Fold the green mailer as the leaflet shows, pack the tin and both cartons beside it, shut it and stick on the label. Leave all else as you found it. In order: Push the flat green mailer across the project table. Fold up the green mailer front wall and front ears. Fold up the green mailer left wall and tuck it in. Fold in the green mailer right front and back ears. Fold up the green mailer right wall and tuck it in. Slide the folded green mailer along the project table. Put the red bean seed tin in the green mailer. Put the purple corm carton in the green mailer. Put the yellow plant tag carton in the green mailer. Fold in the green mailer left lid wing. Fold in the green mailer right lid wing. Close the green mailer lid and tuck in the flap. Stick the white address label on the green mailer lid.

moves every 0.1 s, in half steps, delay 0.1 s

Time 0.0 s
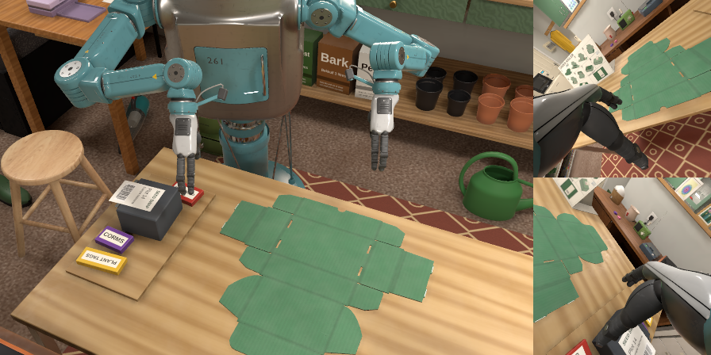C543 R453710479500600500494500400096t515488623i521606624m504606625e385677523 L561714501500600500506500600096t515512623i521394624m504394625e599697580

hold
B500502499
B500509496
B499518492
B499527489
B498534485
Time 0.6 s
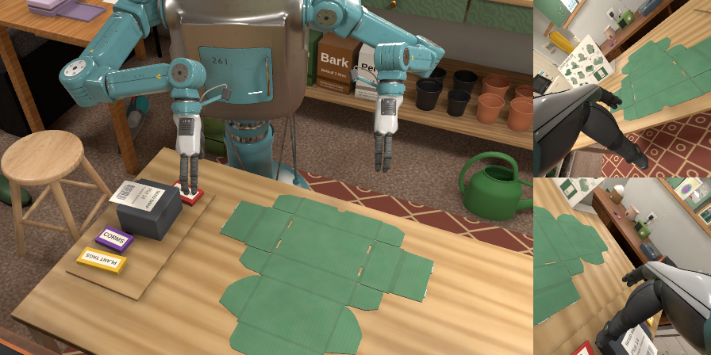C543 R457710479500600500492500400096t515488623i521606624m504606625e390677525 L565714499500600500508500600096t515512623i521394624m504394625e605697577

B498542481
B498549479
B499554477
B499559474
B498563472
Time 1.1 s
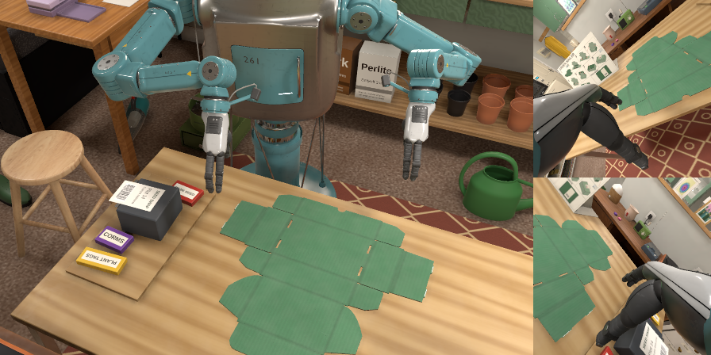C543 R473710479500600500483500401096t515488623i521606624m504606625e411677531 L583714490500600500517500599096t515512623i521394624m504394625e629696564

B498566471
B498568470
B499568470
B499567470
B498566471
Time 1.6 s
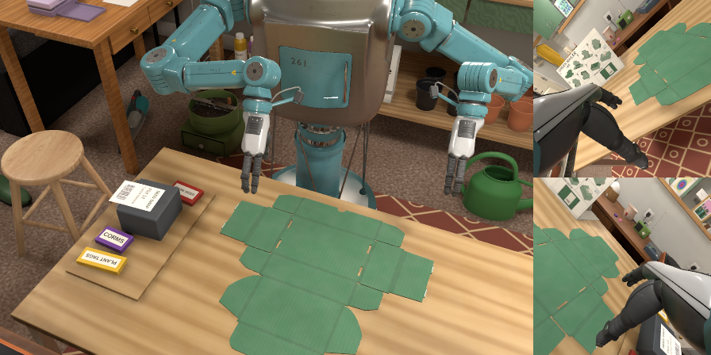C543 R495710478500600500472500404096t515488623i521606624m504606625e439677537 L605714475500600500528500596096t515512623i521394624m504394625e660696544

B498563472
B498560474
B499555476
B499549478
B498542481
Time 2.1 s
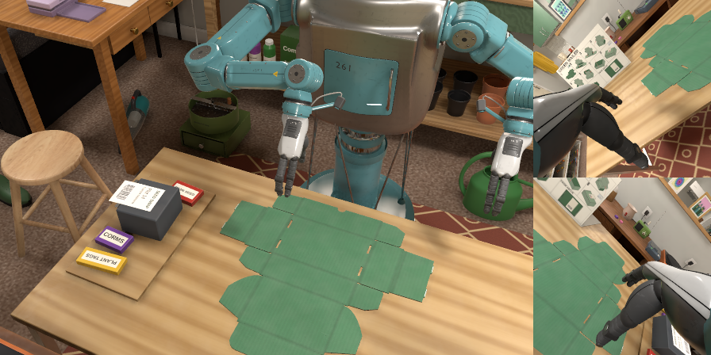C543 R514710474500600500463500407096t515488623i521606624m504606625e463677538 L623714461500600500537500593096t515512623i521394624m504394625e684696524

B498535484
B499527488
B499519492
B500510496
hold
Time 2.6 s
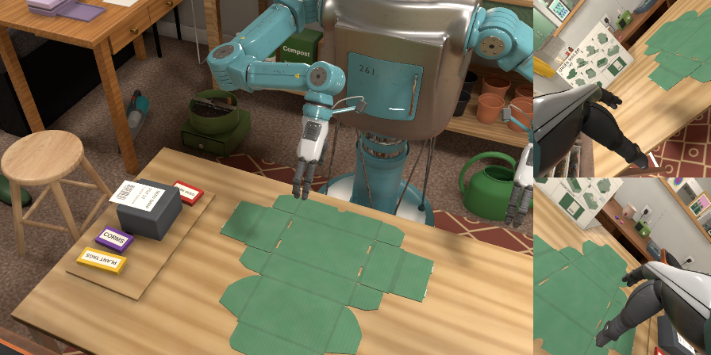C543 R521710473500600500459500409096t515488623i521606624m504606625e474677539 L630714455500600500541500591096t515512623i521394624m504394625e694697515

hold
hold
hold
hold
hold
hold
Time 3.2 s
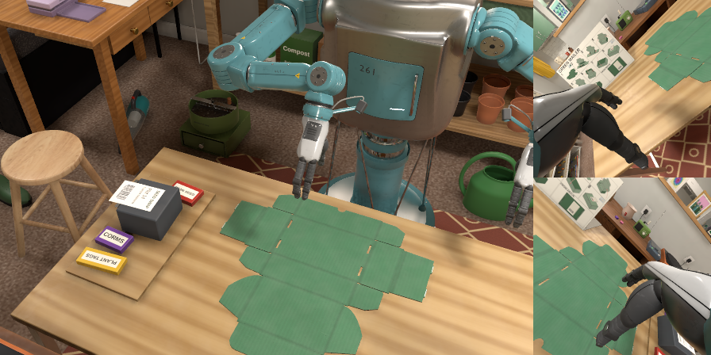C543 R521710473500600500459500409096t515488623i521606624m504606625e474677538 L630714455500600500541500591096t515512623i521394624m504394625e694697515

R489500499503500499500
R460502495505500498500e488514517
R419504494511500496500e476528533
R383512501514500493500e466538550
R357516509515500491500e461538561
R354520521514500493500e465534563
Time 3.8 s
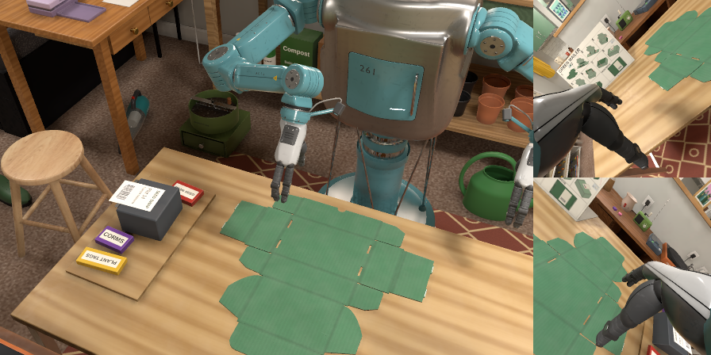C543 R502711473504600509459510409096t515488623i521606624m504606625e467684548 L630714455500600500541500591096t515512623i521394624m504394625e694697515

R376518527511500494500e473526554
R416512521e483516536
R462506511
R489502504502500501500
hold
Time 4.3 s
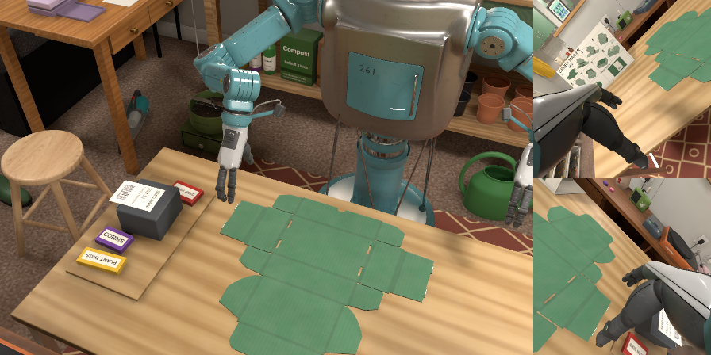C543 R479714477508599515460517410096t515488623i521606624m504606625e463688557 L630714455500600500541500591096t515512623i521394624m504394625e694697515

hold
hold
R502534501 L465514486503500499500
R503568499 L431530473505500498500e472482432
R499590497 L413540465508500497500e442512421
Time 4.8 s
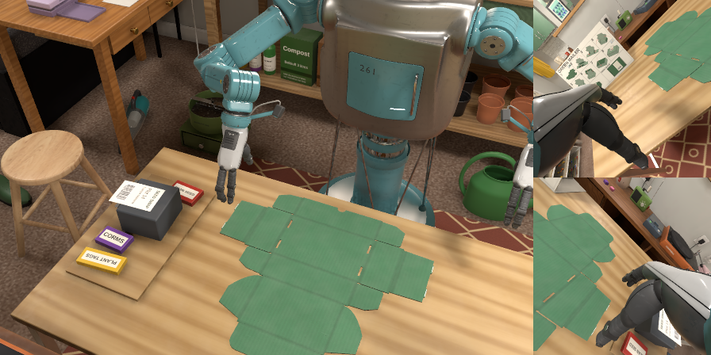C543 R480719478507598516460518410096t515488623i521606624m504606625e463691558 L625716453501600501541499591096t515512623i521394624m504394625e691694508

R498594499499502502500 L407540462508500497500e413544425
R495592491 L401540461508500497500
R489588475 L398542462508500497500
R489562475 L398542462506502496500
R496528489 L400542463506502496500
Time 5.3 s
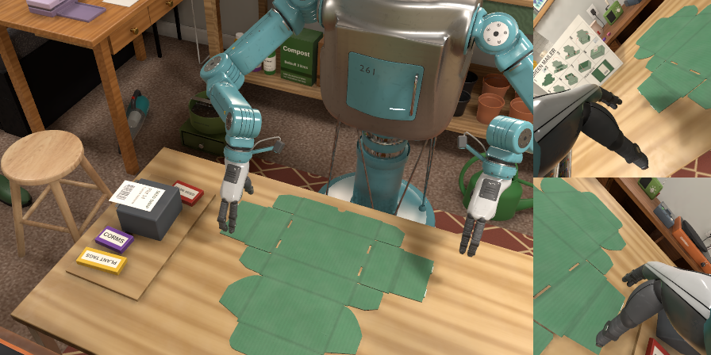C543 R478744474507598516459518411096t515488623i521606624m504606625e467699559 L598728442504599510541489591096t515512623i521394624m504394625e666705491

L400540463506500496500
L401542461508500497500
L415554459
L437568456503500499500
R500498500 L464554468
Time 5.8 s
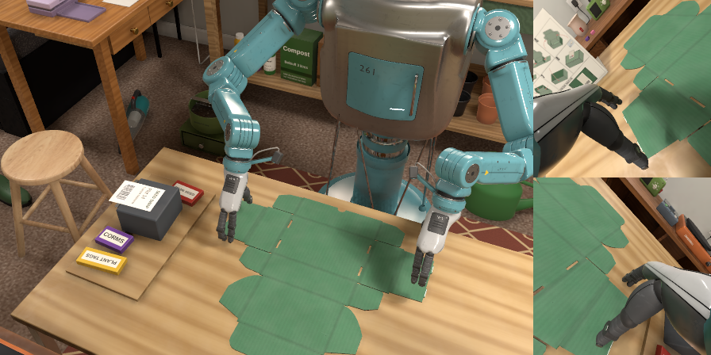C543 R478744474507599516459517411096t515488623i521606624m504606625e468699559 L577739433507598516541483590096t515512623i521394624m504394625e641708485

L484526486
L497506497
hold
hold
R500508500 L500508500
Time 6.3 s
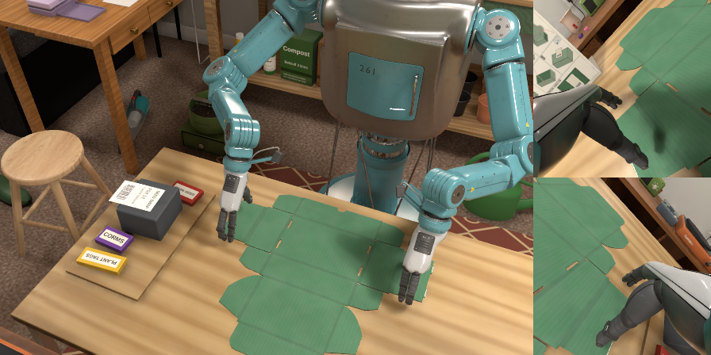C543 R478744473507599516459517411096t515488623i521606624m504606625e468699559 L574744430507598516541482590096t515512623i521394624m504394625e639708485

R502514501 L502514501
R502520501 L501518503
R502518501 L502518501
hold
R500506500
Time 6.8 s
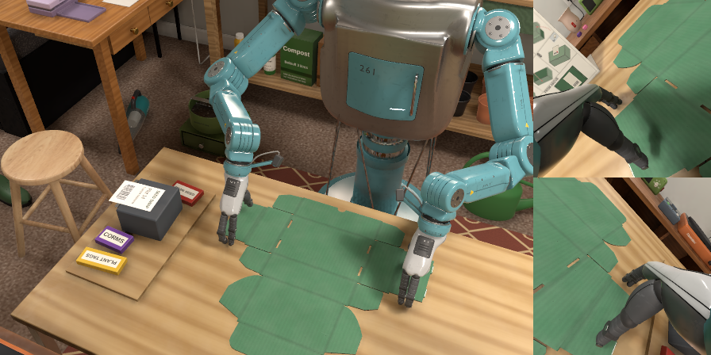C543 R478747474507599515459517411096t515488623i521606624m504606625e468700559 L575747430507599515541483590096t515512623i521394624m504394625e639709486

R500506500
hold
hold
R506502511 L506502511m500499500
R513498526 L513500526
R520498547 L521500545
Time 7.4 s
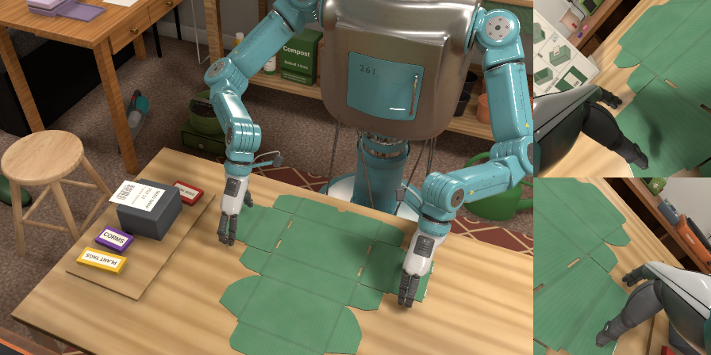C543 R479747475506599515459516410096t515488623i521606624m504608625e467701561 L575747431507599515541483590096t515512623i521394624m504392625e642710487

R529498562 L529500562m500501501
R532500570 L532500570
R532500570e479500550 L532500570
R530502569 L532502570m500502500
R530502569 L532502570e549504527
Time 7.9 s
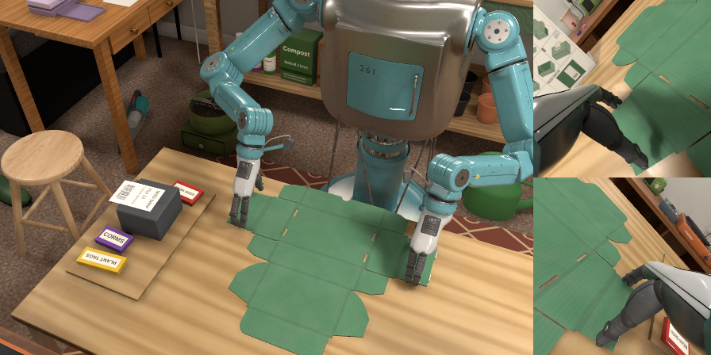C543 R486747491506599515459516410096t515488623i521606624m504607625e462702574 L583747448507599515541484590096t515512623i521394624m504393626e654715494

R532502570 L532500570
R531502567m500498501 L529500566
R523502550 L523500550
R514502533 L514502531
R507502514 L507502514
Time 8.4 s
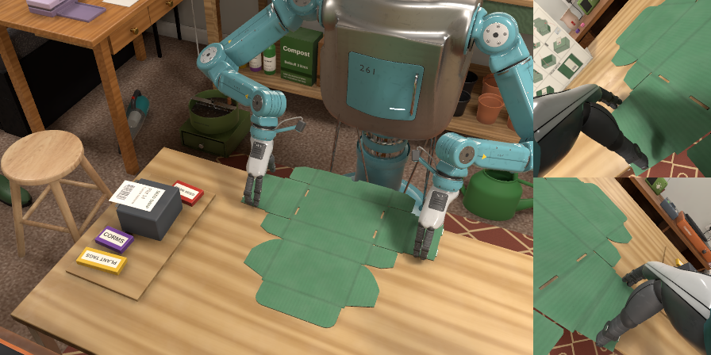C543 R493747507506599515459516410096t515488623i521606624m504607625e460702584 L590747464507599515541483590096t515512623i521394624m504394625e664715501

R502502505m500498500
hold
hold
hold
R503502503 L503502503
R504502506 L503502508
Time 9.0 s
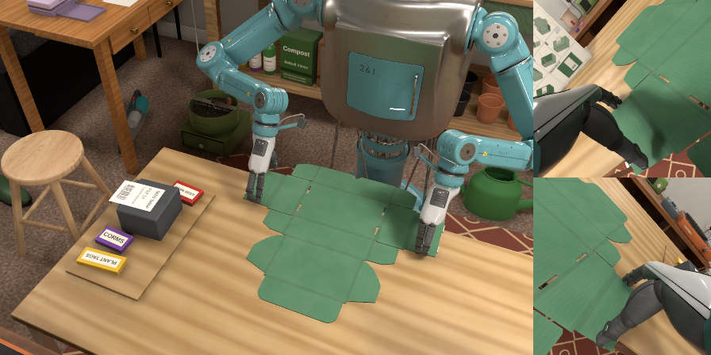C543 R494747508506599515459517410096t515488623i521606624m504607625e460702584 L590747465507599516541483590096t515512623i521394624m504394625e664715501

hold
R501502503
hold
hold
Lt505497501i500498499m500499500
Lt534476502i501487494m500493499
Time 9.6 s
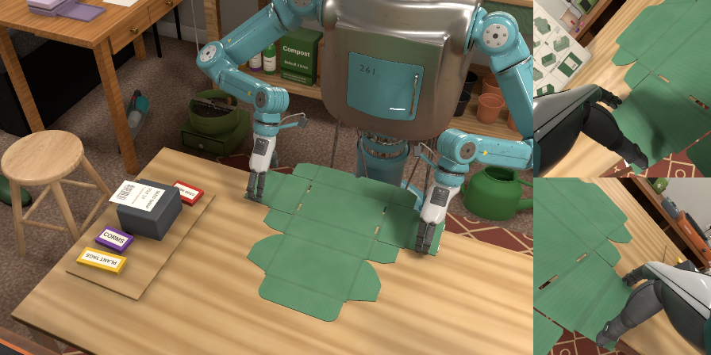C543 R494747509506599515459516410096t515488623i521606624m504607625e460702585 L591747466507599515541483590096t516511623i521394624m504393625e665715501

Lt556446489i503477488m500482496
Rm500498501 Lt552421469i505467476m500462484
Lt515413454i505472476m500463480
Lt486435462m500476483
Li501494493m500490490
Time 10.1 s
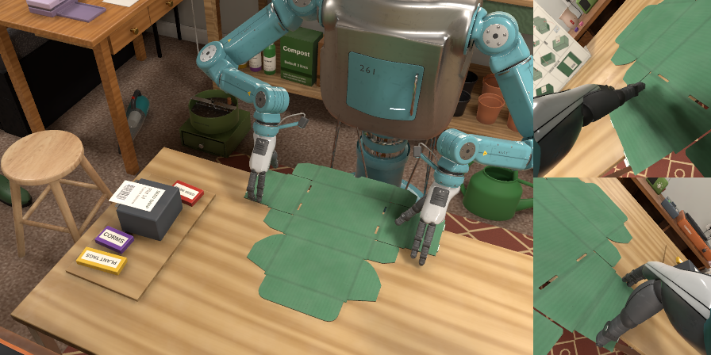C543 R494747509506599515459516410096t515488623i521606624m504607625e460702585 L591747466507598516541483590041t573410581i527357598m504351606e665715501

Lt485488494i500499498
Rm501498500 Lt492495498
R503488499500498500500 L510484493
R508460493501494503500 L526456486497504501500
R521450488498486510500 L530454478494512504500
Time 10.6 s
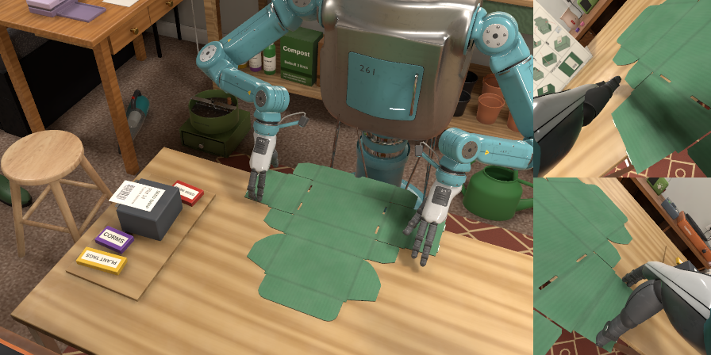C543 R495741508504599515461516409096t515488623i521606624m505605625e460702583 L594741464507599514543484589030t556396574i527356596m504347602e667713500

R537470486494478517500m499501500 L516478474490524507500t501500500
R548492487493474521500 L501500474490530508500
R550500488492472523500 L496506474487532509500t499500500
R552502488490472522500m500501500 L496508474484534510500t497499500
R553502489492472523500 L498508475484534510500
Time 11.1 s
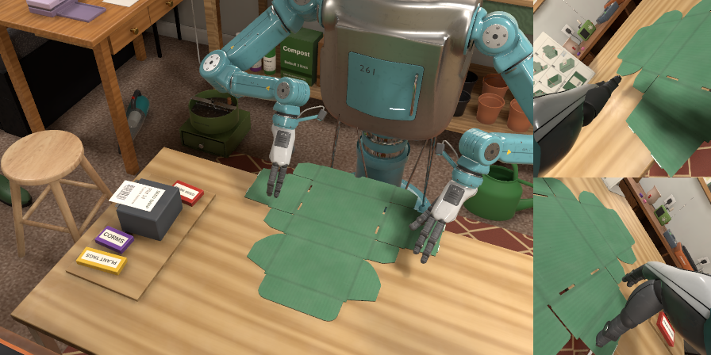C543 R507740505482598506483503402096t515488623i521606624m504606625e464705574 L594741456502600501567498574030t556396574i527356596m504347602e675708501

R552502488493472521500 L498508475487534509500t499499500
R552502488493470521500e518508464 L496508474487534509500
R551502490492470523500e520506465 L496508474486532511500
R551502490492472523500e523508464 L499510473486532511500t498499500
R551502490492472523500 L499508473486534511500t496499500
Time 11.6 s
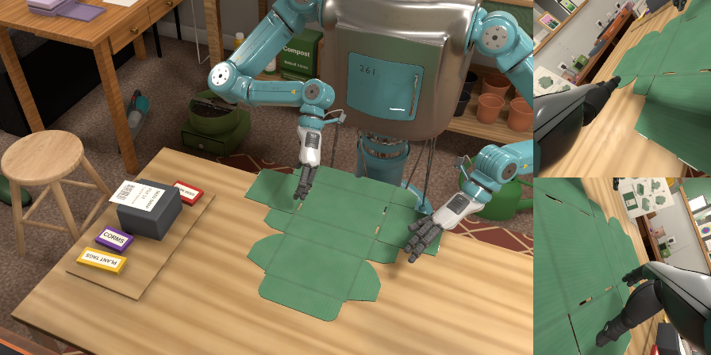C543 R518740502464593493507495400096t515488623i521606624m504606625e471708565 L593743450492599491584511553029t556396574i527356596m504347602e680703502

R549502489492472523500 L497508472486534511500
R549502489493472521500 L496508474485532509500t501500500
R551504490493472521500 L499508473485532509500t503501500
R549504489490470522500 L499508473485534509500
R548504491490470522500 L499510473486534511500
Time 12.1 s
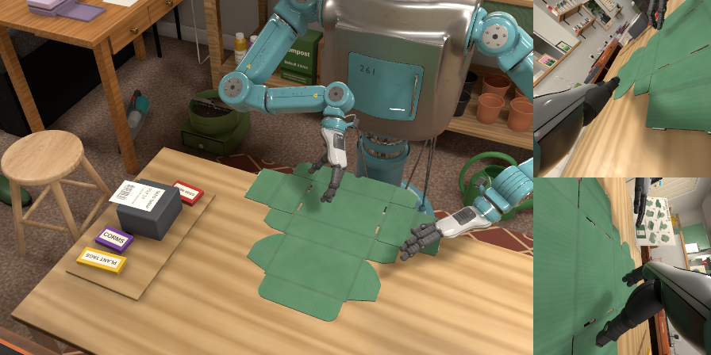C543 R531740498450583475534492406096t515488623i521606624m504606625e478709556 L592745442480596482594524523029t555396574i527356596m504347602e680701500

R548504491493472521500 L497508472486534511500
R549504489493472521500e526494468 L497508472485534509500
R542516490494476519500 L497508472485534509500
R531540494496482514500 L497510472485534509500
R519548498497488507500 L497508472484532510500
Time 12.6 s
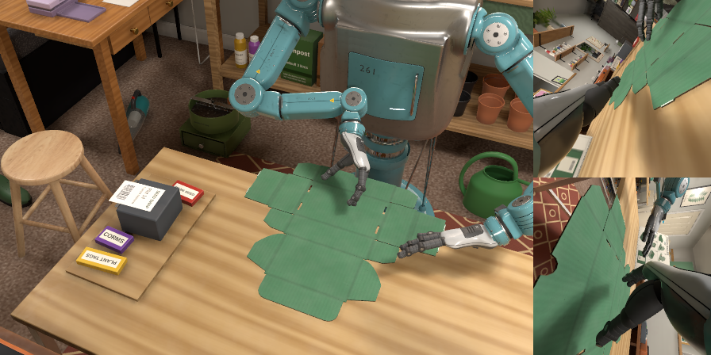C543 R542744496444572458555494417096t515488623i521606624m504606625e484710551 L591747435465591479594533490029t555396574i527356596m504347602e672705496

R507534499 L497508472485532509500
R500518500 L498508471485534509500
R497512501 L498508471485534509500
R499510502495500502500 L498510471485534509500
R503506503486500507500 L498510471485532509500
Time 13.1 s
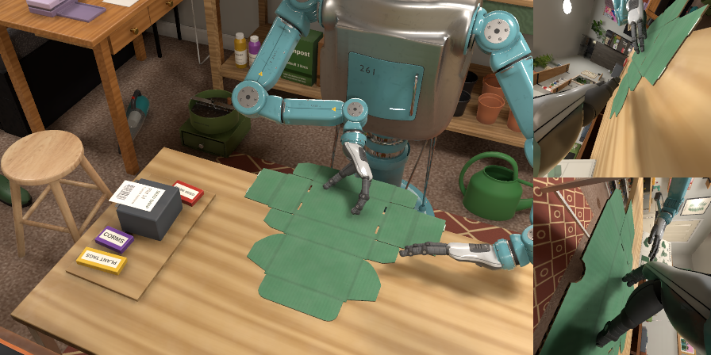C543 R543749495444569455557493418096t514488623i521606624m504606625e485712552 L590749427450584480582538457029t555396574i527356596m504347602e657706488

R502504505478500510500e510510502 L492518474488528508500
R501504507475500511500t503500500 L486536483491522505500
R500504504473500512500t504500501 L484538493495514502500
R500504504473500512500t505500501 L490522498496506500500
R502504505473500512500t505501501
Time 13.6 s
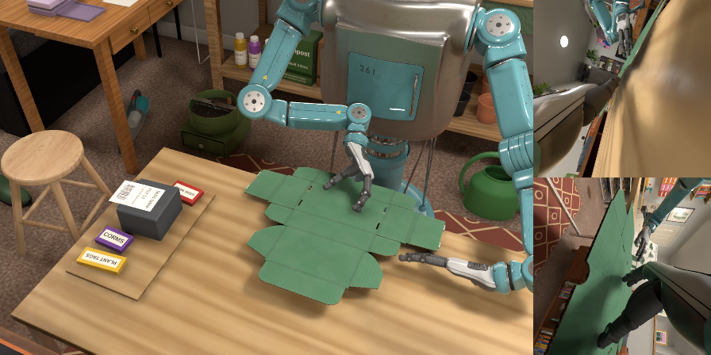C543 R543749496437552442558482421096t513487623i521606624m504606625e488715554 L587755424442580483571538441029t555396574i527356596m504347602e639700479

R502504505473500512500t505501501 L503502499
R500504504476500509500e511508501 L500502500501500498500
Rt506501501 L500500500
L486500502
L457500513
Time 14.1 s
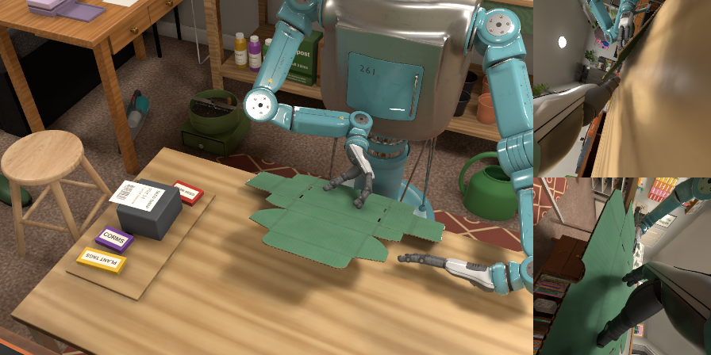C543 R544749497435539435560474424096t514488623i521606624m504606625e490717554 L586755424443580483571538441029t555396574i527356596m504347602e639700479

L430500523
L421500528
Rt506501501 L419500527
L420500525e479514508
L435500521e482508505
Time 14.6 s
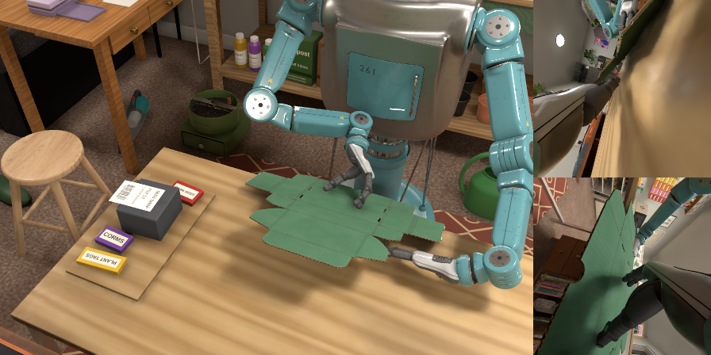C543 R544749497435539435560474424096t515488623i521606624m504606625e490717554 L566755431443581483571537441029t555396574i527356596m504347602e636707483

L466500511
hold
hold
hold
R497502497510500493500
R496502494520500489500
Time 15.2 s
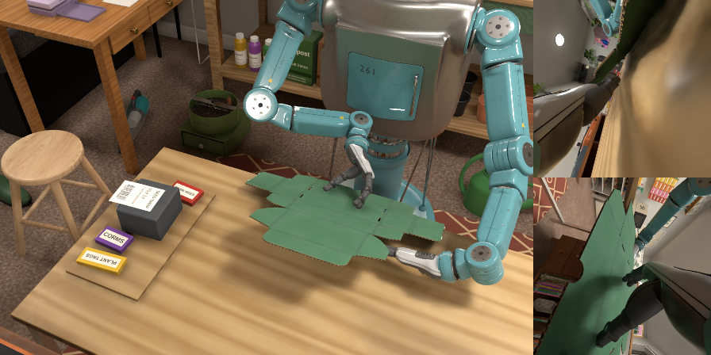C543 R544749497435541436559475423096t515488623i521606624m504606625e490717554 L562755432443580483571538441029t555396574i527356596m504347602e635707484

R496504494528500486500t506501501
R495506491531500486500 Lm500501501
R495508491531500486500
R494510493531502486500i503499501e486482492 Lm501499500
R493512492533502486500
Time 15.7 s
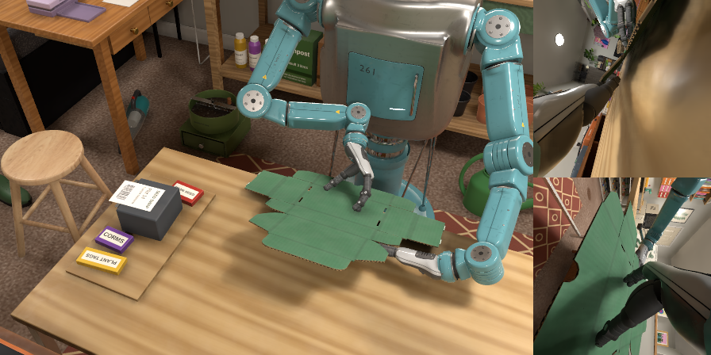C543 R544749496441561447558486420096t516488623i517606624m504606625e486713553 L562756432443581483571537441029t555396574i527356596m504348604e635707484

R493514492534502487500
R493516492533502491500i507499501 Lm499499499
R494516493529502494500t503501500i508498501 Lm499498498
R494516495527502495500i509498501
R495516498525502494500t502501500i510498501 L500494500500502500500
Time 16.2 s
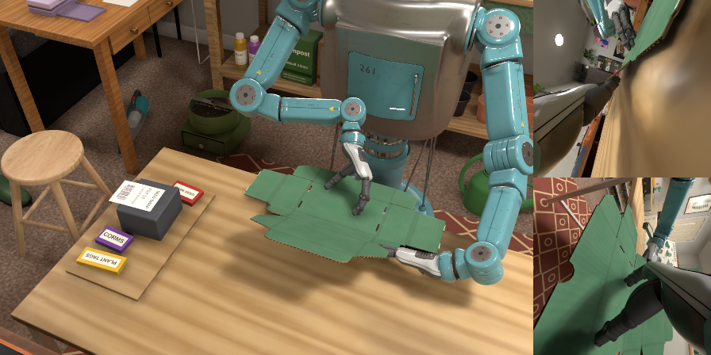C543 R543749495449578462558498418096t518487623i516606623m504606625e483710552 L562756432443581482571537441029t555396574i528358599m505346602e635707484

R496518498521502498500 L498476499497512501500m500498497
Ri509497502 L497460501496522498500i498497497m500498498
L505454513503520488500i498497496
R497518503t500501501i510497502 L516456527512512479500i498497497
Rt499502500 L526464540513502477500
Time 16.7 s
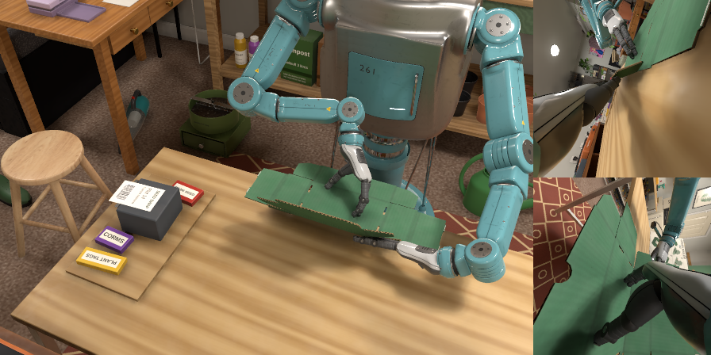C543 R543749495452582468557501418096t518488623i517607624m504606625e483709551 L563747435448585490566532432031t555397575i526356597m504345600e636703481

Rt498502500i510496501 L529474548507498484500t500499499i500498498m500501501
Rt498502500i511497501 L531488554503498488500i501498497
Rt499503500i511497501 L529498553500496491500m500502501
R498520505504500506500t499499500i512497501 L528508555501492494500t501501500i503499498m500501501
R497520507498500510500 L527520556506488496500e566514534
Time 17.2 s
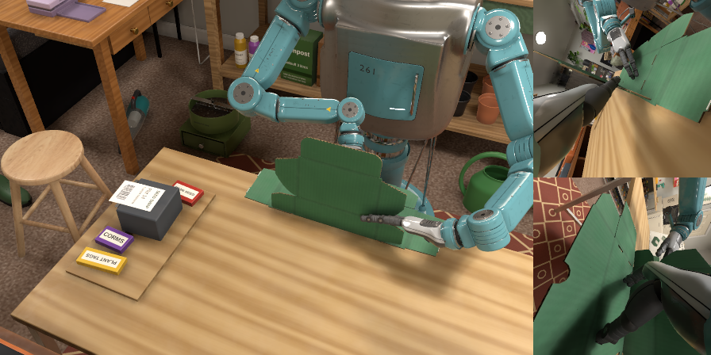C543 R543749494452582467557500418096t516491623i519605624m504606625e483709551 L570744447458590490572526435029t556396574i523356597m504347602e653707487

R498520508493500515500i512498501 L525532551514484498500t500500501i505498497
R500520509492500518500t500499500 L521540545520484496500
R500520509493498516500t501499500 L517538534519486493500i506498497
R499518506496498514500 L512530527518486490500i506499498
R499518506499498511500t503499500e508500493 L512526523516486490500i505499497
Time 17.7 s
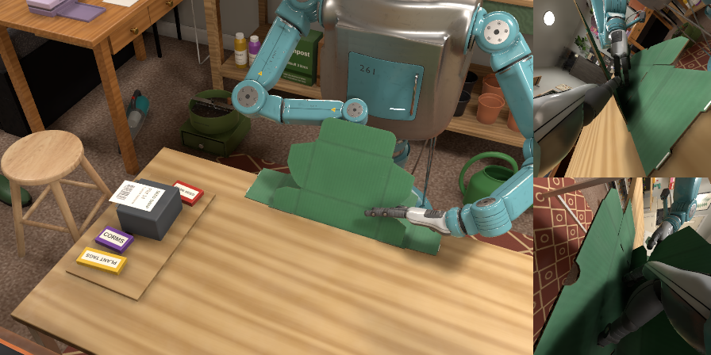C543 R543749495445572457556494418096t513488623i523606624m504606625e485712552 L576751459463593498581531451030t556396575i526356596m504347602e663710494

R499516506502500510500t504499500i508498501 L511522520514488489500i504500498
L508516512508492493500i504499497
R498516504505498504500t505499500i507497501 Li504500498
Rt506499500 Li504500497
R498516505t506500500i506498501
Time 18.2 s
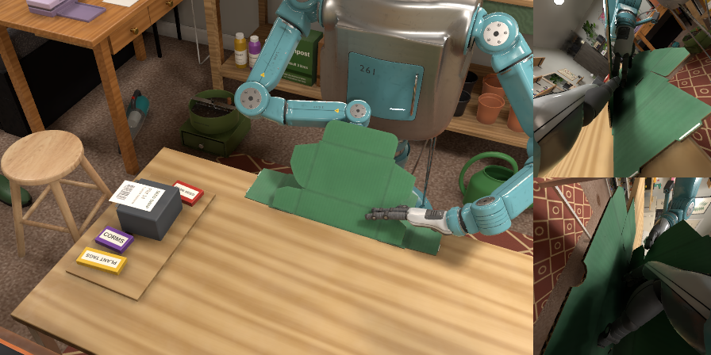C543 R543749495442568455556494418096t513488623i523605624m504606625e486712551 L578754463467594504587532461031t555396575i527354594m504347602e665710496

Rt507501500 Li505499496
Li504500498
Rt508501500i505498501 Li504502500
Rt509502500 Li504503502
R500516504501500507500i504497501 Li504503503
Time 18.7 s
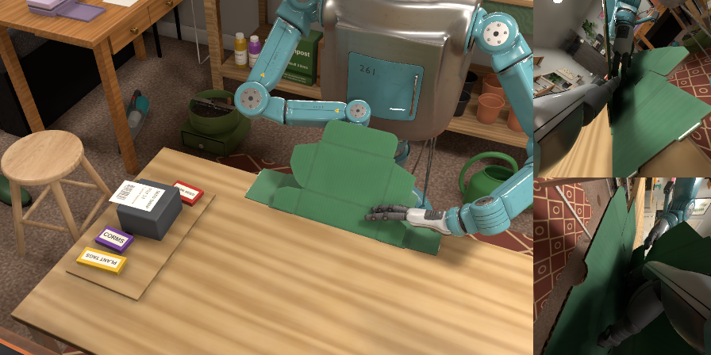C543 R543750495442568455556494418096t513488622i523607624m504606625e486712551 L578754463468595503587531461031t555396575i527353589m504347602e665710496

R500514504500500509500t510504501 L498500495496504500500i504503504
R499514502508500502500t508504502 L493490486489510504500i504503505
R497512501514500493500t511503501 L489482475483516508500i504503506
R496512500516500490500t509503501i504495502 L486478472482518510500i503503505
R496512500517500488500t510502500 L485474465481518509500i502503504
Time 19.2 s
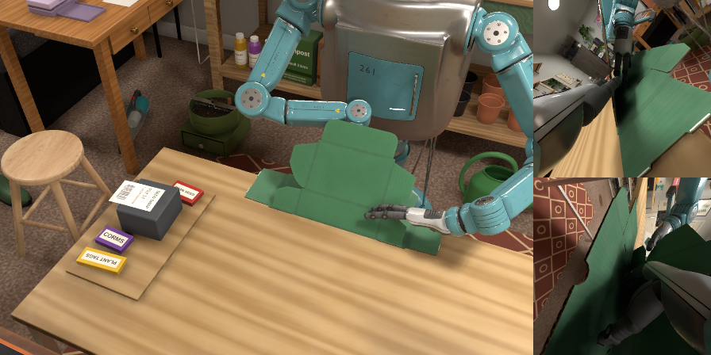C543 R543749495442570457557496418096t514489623i522607624m504606625e485711551 L576751460465594499583531453030t555396575i529355594m504347602e662710493

R496510500520500485500t508503500 L480464451479518508500i501502504
R496508500518500484500t506503500 L474462442480516506500i500502503
R497508501508500493500t504502500i504494502 L471476438i500502503
R500504504497500501500t501502500 L474496442498500499500i499501502
R502498505490502507500t503502501 L479512449503492497500i499500501
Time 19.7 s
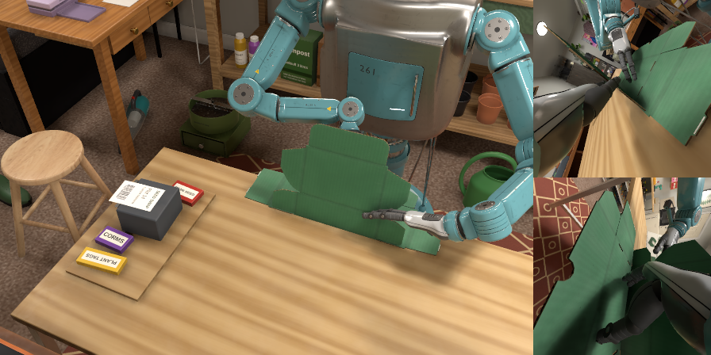C543 R543749495450578463557497418096t516490622i522607624m504606625e483710552 L570744446459591491575527440029t555396575i529358598m504347602e650706485

R500494504490502507500 L483518461503490497500i498499499
R498496504494500504500t502501500i501497501 L491512481503494499500i498499498
R499498502t498499500i498501500
Rt496497500i496504499
Rt495497500 Li500499499
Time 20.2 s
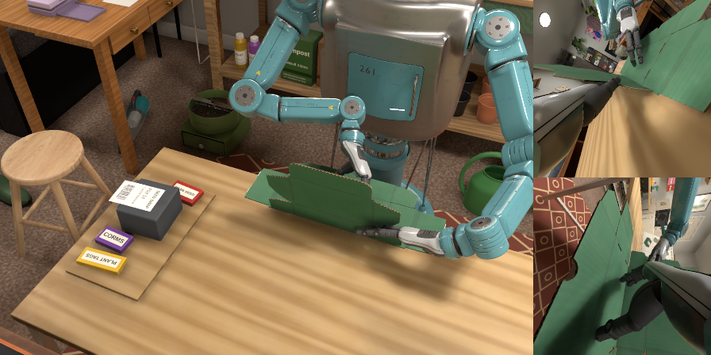C543 R543748495448574458557494418096t517491623i524603625m504606625e483711553 L567746439461592491578528444029t555396575i527357597m504347602e645705483

Rt498498500
Rt502498500
Rt502499500
Rt500499500
Rt499500500
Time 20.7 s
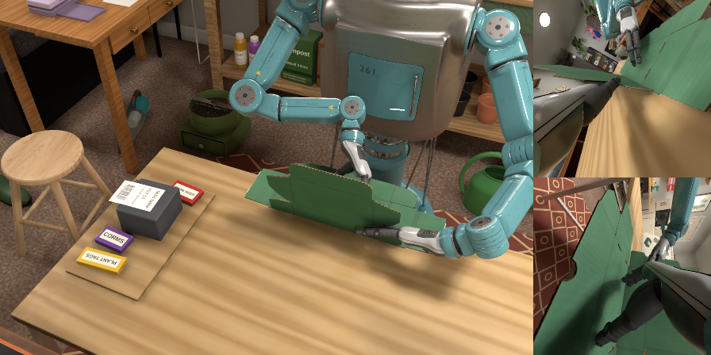C543 R543748495448574459557494418096t515488623i521604625m504606625e483711552 L568746439461592491578528444030t555396575i527356596m504347602e645705483

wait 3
Le489510506
R500498500 L506500496
R495482498506496496500 L539500478
R490466493513490491500e468466492 L577502462501498498500
R487470490518484484500 L593504474506490501500
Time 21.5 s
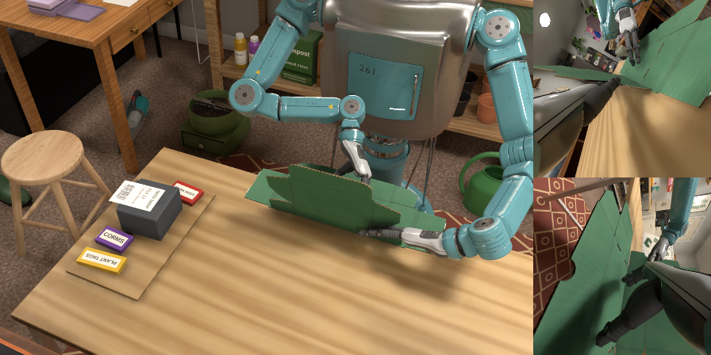C543 R542746495450577460558496419096t515488623i521604625m504606625e480708552 L573747437461592491578528444030t555396575i527356596m504347602e646705484

R483486488524480482500 L593508503513482501500
R481496489524478480500 L593510527517474501500
R479498488525478479500 L591512542520470500500
R479498488525480479500 L582512557521470503500
R480498486525480479500 L567514570519472506500
